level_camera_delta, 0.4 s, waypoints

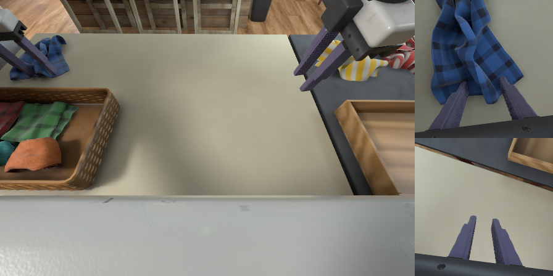R 209 241 289, 0 98 21, 17 21 -96, 30. L -537 352 455, -1 99 12, 99 -1 12, 60. Base. Head 0 60. Camera 1147, 0 87 50, 100 0 0

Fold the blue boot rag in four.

R500499500500500500500 L514502502500500499531 B500500500
